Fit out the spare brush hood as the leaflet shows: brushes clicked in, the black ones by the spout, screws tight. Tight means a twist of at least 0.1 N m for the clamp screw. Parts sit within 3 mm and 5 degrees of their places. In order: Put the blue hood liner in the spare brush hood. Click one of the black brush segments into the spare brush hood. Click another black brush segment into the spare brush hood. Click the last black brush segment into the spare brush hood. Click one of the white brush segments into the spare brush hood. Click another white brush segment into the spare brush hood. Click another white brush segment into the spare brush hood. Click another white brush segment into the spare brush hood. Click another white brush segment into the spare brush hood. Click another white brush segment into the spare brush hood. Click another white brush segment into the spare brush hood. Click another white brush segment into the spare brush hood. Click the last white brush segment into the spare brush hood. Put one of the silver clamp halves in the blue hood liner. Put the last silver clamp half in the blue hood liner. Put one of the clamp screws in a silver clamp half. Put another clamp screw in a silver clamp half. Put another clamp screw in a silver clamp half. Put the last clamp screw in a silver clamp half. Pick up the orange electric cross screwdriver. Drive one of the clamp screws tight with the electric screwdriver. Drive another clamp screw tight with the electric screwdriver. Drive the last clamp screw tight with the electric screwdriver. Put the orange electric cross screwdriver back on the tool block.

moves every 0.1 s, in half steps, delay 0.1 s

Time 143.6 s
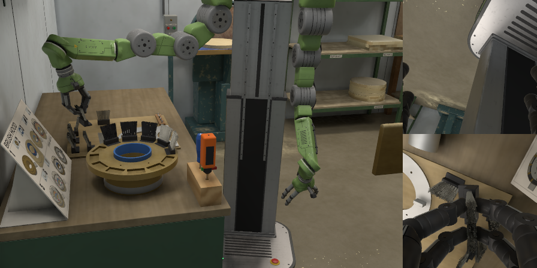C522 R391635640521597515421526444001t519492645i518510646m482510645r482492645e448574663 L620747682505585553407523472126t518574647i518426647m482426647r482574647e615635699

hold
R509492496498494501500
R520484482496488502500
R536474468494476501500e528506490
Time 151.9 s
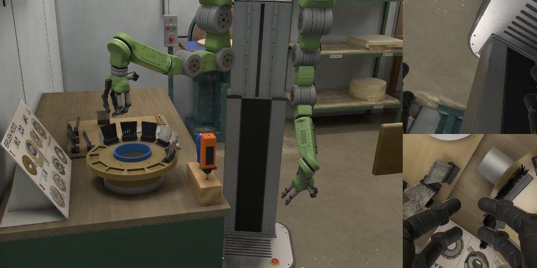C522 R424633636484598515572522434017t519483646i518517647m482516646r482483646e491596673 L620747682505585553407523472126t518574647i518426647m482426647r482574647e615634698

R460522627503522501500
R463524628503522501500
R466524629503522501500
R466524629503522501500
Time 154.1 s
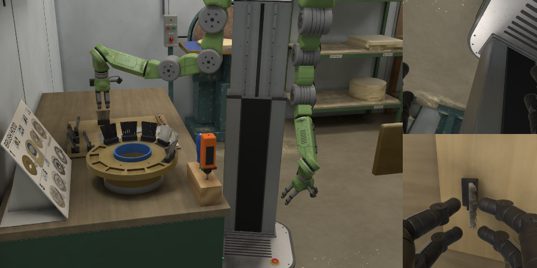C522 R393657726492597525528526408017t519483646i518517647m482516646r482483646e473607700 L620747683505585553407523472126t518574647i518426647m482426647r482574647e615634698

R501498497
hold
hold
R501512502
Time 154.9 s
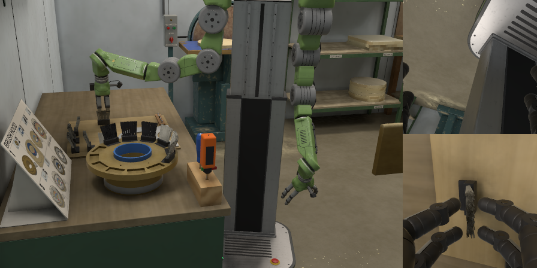C522 R392663727493597525528526408017t519483646i518517647m482516646r482483646e473609700 L620747683505585553407523472126t518574647i518426647m482426647r482574647e615634698

R501522506
R502508504
hold
hold
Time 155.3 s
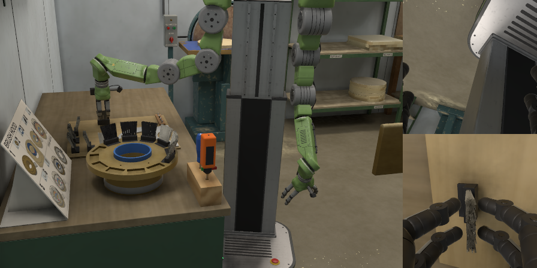C522 R392668728493597525528526408017t519483646i518517647m482516646r482483646e473611701 L620747683505585553407523472126t518574647i518426647m482426647r482574647e615634698

hold
Rt500504500i500495500m500496500r500504500
hold
Rt500504500i500495500m500496500
R502498499t500504500i500495500m500496500r500504500
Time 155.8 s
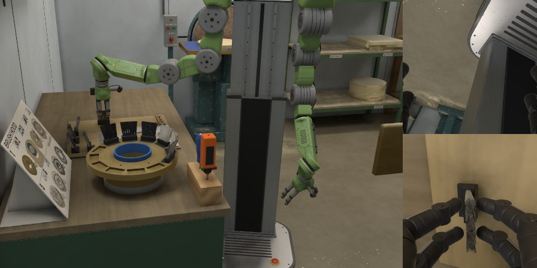C522 R392668728492597525528526408012t519486646i518514647m482514646r482486646e473611701 L620747683505585553407523472126t518574647i518426647m482426647r482574647e615634698

Rt500504500i500495500m500496500r500504500
Rt500504500i500495499m500496500r500504500
Rt500501500i500498499m500499500r500501500
Rt500512494i500482491m500483492r500516492
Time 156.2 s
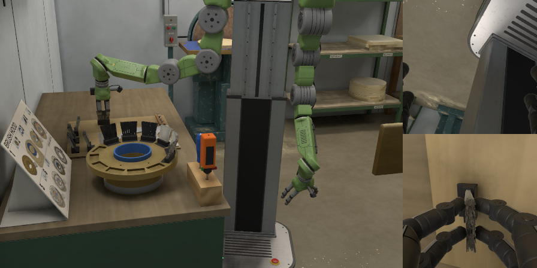C522 R392668728492597525528526408006t519489647i518511647m482511647r482489647e473611701 L620747683505585553407523472126t518574647i518426647m482426647r482574647e615634698

Rt500523487i500467479m500468480r500532481
Rt500530480i500457468m500459469r500541470
R501494497m500461471r500540471
R502486495i500459470
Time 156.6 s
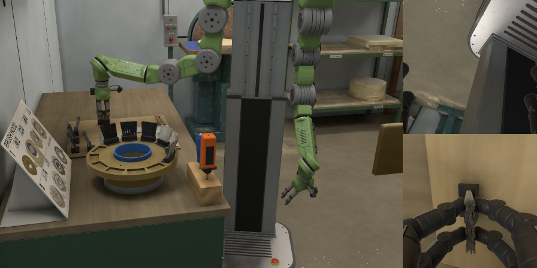C522 R392668728492597525528526408002t519491646i518509646m482509645r482491645e473611701 L620747683505585553407523472126t518574647i518426647m482426647r482574647e615634698

R503476483t500528482r500539472
R506464464499498498500
R509454441497496499500
R510446419497494499500
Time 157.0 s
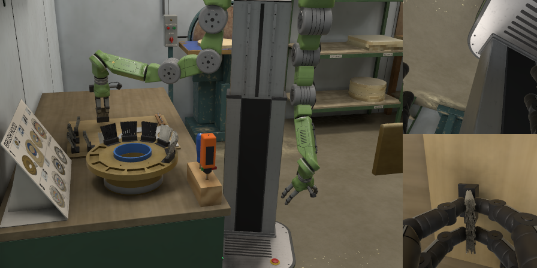C522 R393662723492597524529525408002t519491645i518509646m482509645r482491645e474610699 L620747683505585553407523472126t518574647i518426647m482426647r482574647e615634698

R514446399497494499500
R517446385497492499500
R522452378497492497500
R524452377495492498500
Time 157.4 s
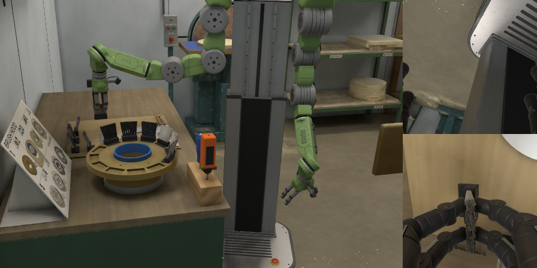C522 R395651701491597522534524409002t519491645i518509646m482509645r482491645e476607693 L620747683505585553407523472126t518574647i518426647m482426647r482574647e615634698

R529452378496490500500
R534454380496490500500
R536454381497492497500
R539454382497492497500
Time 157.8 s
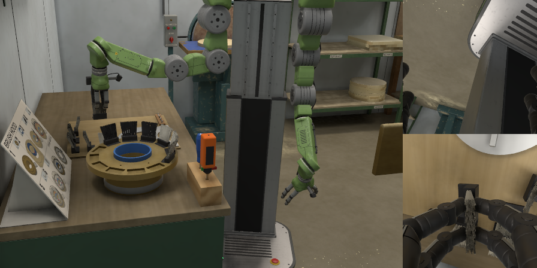C522 R401641675490598519540522411002t519491645i518509646m482509645r482491645e479603684 L620747683505585553407523472126t518574647i518426647m482426647r482574647e615634698

R542454383495492498500
R546454383496490500500
R552452385496490500500
R555454388496492500500
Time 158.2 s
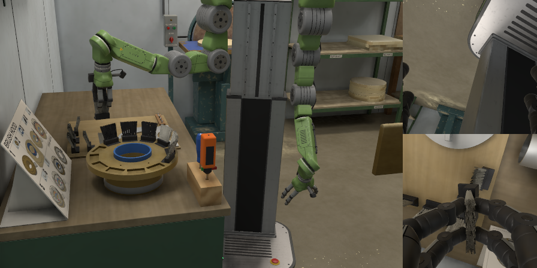C522 R410632650489598517546520414002t519491645i518509646m482509645r482491645e481597676 L619747683505585553407523472126t518574647i518426647m482426647r482574647e615634698

R558460389495492498500
R562466389497490497500
R567472391496490500500
R570480392496492500500e522474457
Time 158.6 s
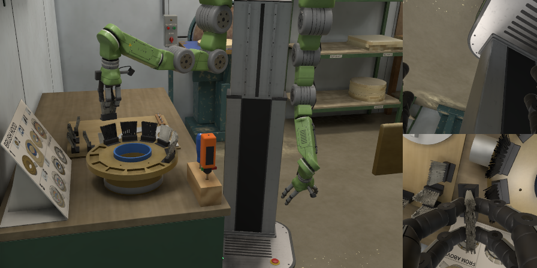C522 R423624626488598514552518416001t519491645i518509646m482509645r482491645e484590666 L620747682505585553407523472126t518574647i518426647m482426647r482574647e615634698

R575488394496492500500e522472457 Le499502503
R578492395496490500500e524476456
R582496400496490500500e526484455
R585494401496490500500e527486453 Le499502503
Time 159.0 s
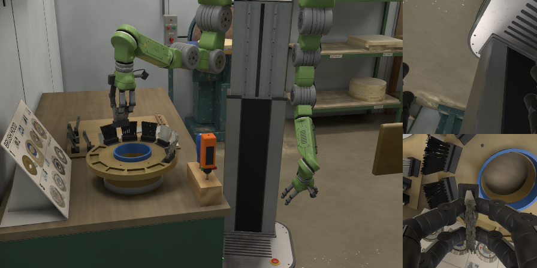C522 R438622602487599511557516420001t519491645i518509646m482509645r482491645e489585656 L620747682505585553407523472126t518574647i518426647m482426647r482574647e615634698

R588498404496490500500e529488452
R591498405494490501500e531488451
R586502413494492501500
R580514425496492500500
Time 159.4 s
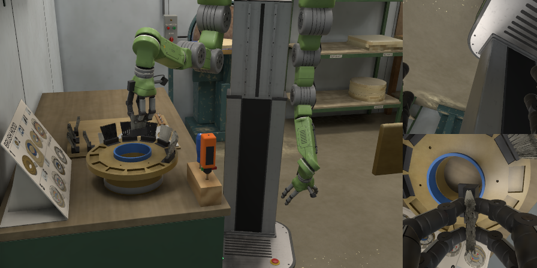C522 R457622581486599508562515423001t519491645i518509646m482509645r482491645e495581646 L620747682505585553407523472126t518574647i518426647m482426647r482574647e615634699

R565524440496492500500
R547530457
R529528476
R514522492497498499500
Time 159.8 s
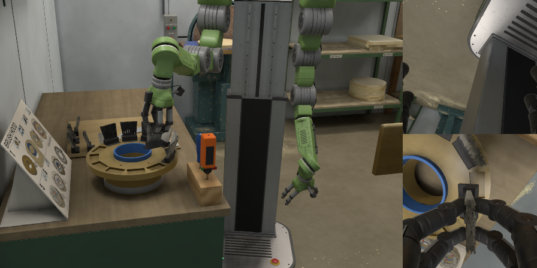C522 R469627569486599506566514426001t519491645i518509646m482509645r482491645e500584638 L620747682505585553407523472126t518574647i518426647m482426647r482574647e615634699

R504514498
hold
hold
hold
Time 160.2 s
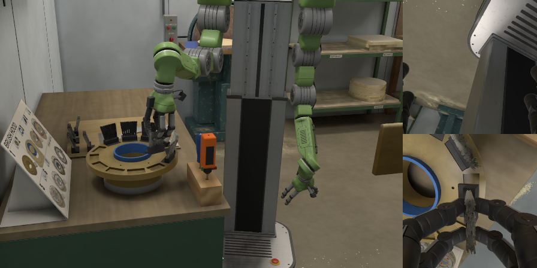C522 R470630568486599505566513426001t519491645i518509646m482509645r482491645e500586637 L620747683505585553407523472126t518574647i518426647m482426647r482574647e615634699

hold
hold
R500498504
R501498506
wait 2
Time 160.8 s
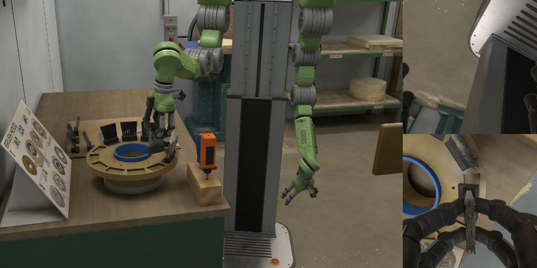C522 R470630569486599505566513426001t519491645i518509646m482509645r482491645e500587637 L620747682505585553407523472126t518574647i518426647m482426647r482574647e615634699

hold
R503514501499498503500
R503530501
R503540503
R501538502498498501500
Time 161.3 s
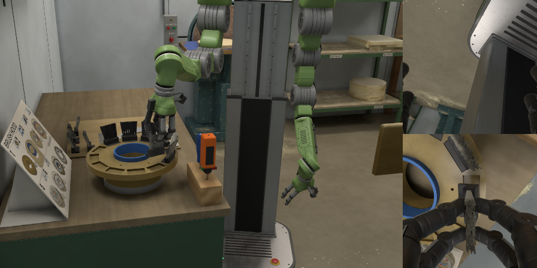C522 R471633569485599505567514427001t519491645i518509646m482509645r482491645e501589638 L620747682505585553407523472126t518574647i518426647m482426647r482574647e615634699

R501534502
R501528502
R501520502500500500500
R502516504
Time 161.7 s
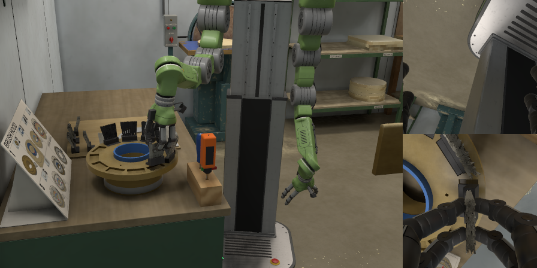C522 R470641569485599504567513427001t519491645i518509646m482509645r482491645e501594639 L620747682505585553407523472126t518574647i518426647m482426647r482574647e615634699

R501510508
R502506514
R502504505508500503500
R504506494517500503500
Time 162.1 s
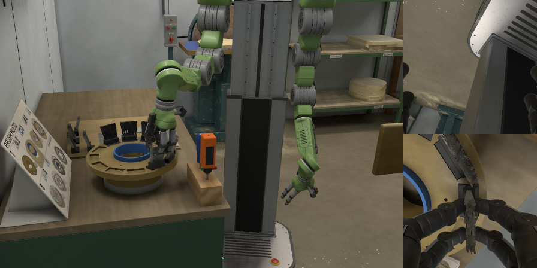C522 R471644570485599504567514427002t519491645i518509646m482509645r482491645e501596640 L620747682505585553407523472126t518574647i518426647m482426647r482574647e615634699

R506510489522500505500
R506512489520500506500
R504514494
R501520502
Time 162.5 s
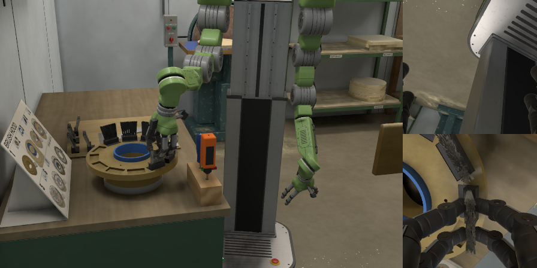C522 R471646568481597517567526430001t519491645i518509646m482508645r482491645e502590632 L620747682505585553407523472126t518574647i518426647m482426647r482574647e615634698

R500526504
R500532504502500499500
R500532504
hold
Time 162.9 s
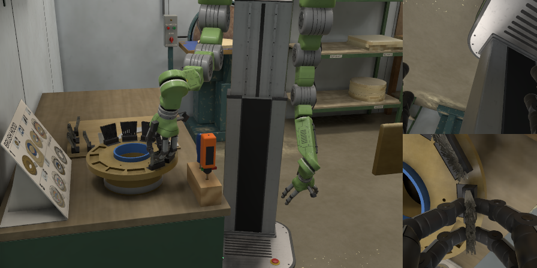C522 R471646567480596518566527430001t519491645i518508645m482508645r482491645e502590630 L620747683505585553407523472126t518574647i518426647m482426647r482574647e615634698

hold
R501510506
R501494506
R500492504
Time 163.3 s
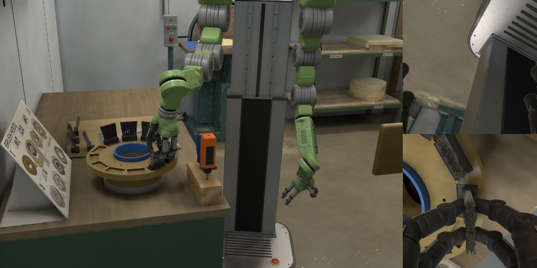C522 R471646567480596519566527430001t519491645i518509645m482508645r482491645e502590630 L620747683505585553407523472126t518574647i518426647m482426647r482574647e615634698

hold
hold
hold
Rt500522488i500467480m500469481r500531481
